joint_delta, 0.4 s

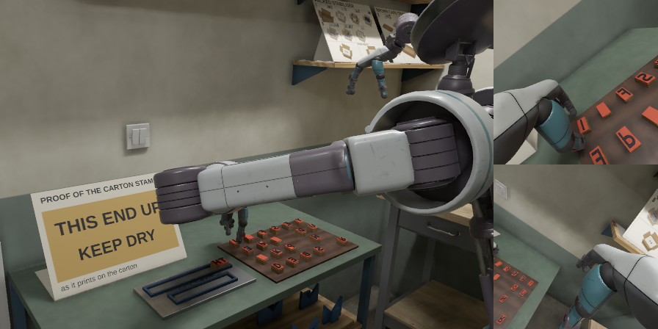R joints 21 116 18 121 100 -63 40, 562 -387 1368, 0 0 -100, 100 0 0, 119, tips 21 -14 152, 30 130 154, 6 130 155. L joints 89 42 -93 106 36 -63 71, 720 91 878, 0 1 -100, -99 13 1, 29, tips 22 -24 153, 22 -93 155, 9 -54 93. Torso joints 514. Base. Camera -314 978 1500, 72 -65 -26, -66 -75 4

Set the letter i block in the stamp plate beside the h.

R499499500499500501499500 L496502499499493509498501t500500500i499500500m499500500 B500500500
